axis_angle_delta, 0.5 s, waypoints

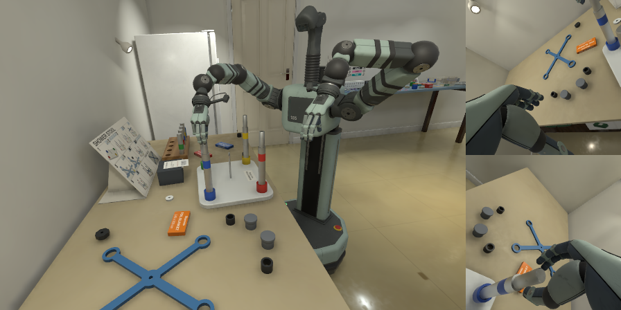R 672 -60 267, 1 1 -100, 79 62 2, 36, tips 12 15 104, 20 64 105, 6 64 106, -9 34 53. L 473 235 294, 0 0 -100, -100 0 0, 81, tips 13 10 103, 18 -89 104, 3 -89 105, -11 -90 102. Base. Camera 1112 551 521, -63 -67 -40, -71 70 -5

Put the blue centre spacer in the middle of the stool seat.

right position: -1.3 -5.7 3.3; rotation: -0.02 0.00 -1.00 7.1; gripper: 4.2; thumb: 0.1 -0.3 0.0; index: 0.0 0.3 0.0; middle: -0.1 0.3 -0.1; ring: 0.0 0.0 0.2
left position: 0.0 0.1 0.0
base: 0.0 0.0 0.0
